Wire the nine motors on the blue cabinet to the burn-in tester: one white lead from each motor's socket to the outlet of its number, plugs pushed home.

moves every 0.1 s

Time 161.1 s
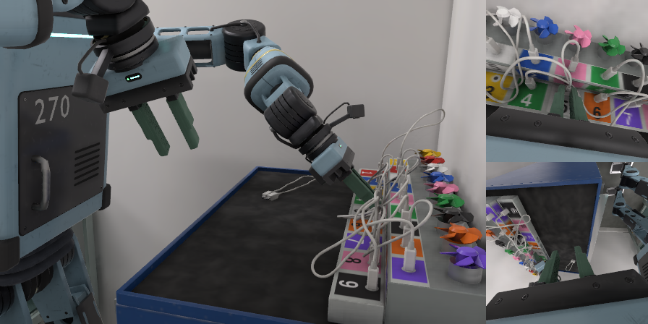C514 R481529391533586539406528519030e408493317 L557566439568570479471500404011e501497519

L501499500
hold
hold
hold
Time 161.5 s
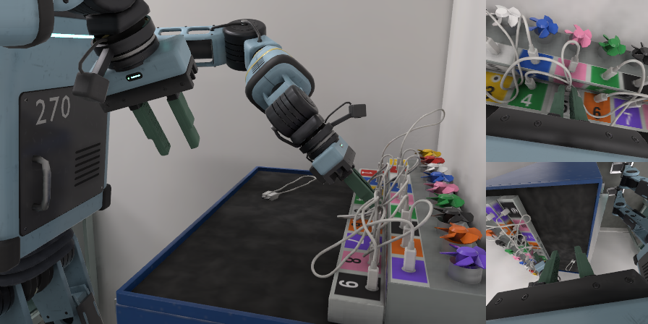C514 R481528391533586539406528519030e408493317 L557566439567571480471501404011e501497519

L501499501500499500514
L501499501500500500507
L500500500
hold
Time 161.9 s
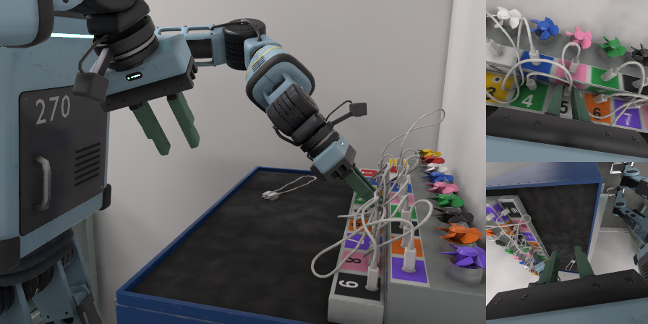C514 R481528391533586539406528519030e408492317 L558565439567571480471500404018e501497519

L498500500
L490490503
L480478506500499500500
L473466508499499501500
